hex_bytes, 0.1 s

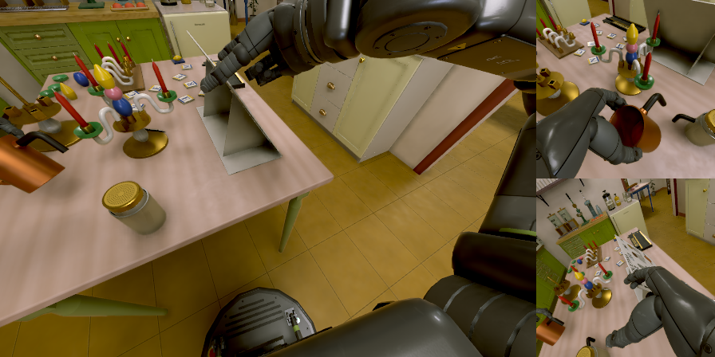R -65 109 285, -85 53 1, 7 9 99, 91, tips 15 -6 124, 24 100 125, 6 99 125, -10 40 66, -22 39 59. L -499 249 246, 53 84 -15, -5 -15 -99, 66, tips 15 -6 125, 24 -87 126, 6 -87 125, -10 -41 57, -22 -41 52. Base. Camera 423, 3 79 62, 100 -4 0

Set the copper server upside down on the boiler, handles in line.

8647EF86489D9398330CE8008008008008008008008008008008008008008008008EF8438417DA95774C776800800800800800800800800800800800800800800800800800800
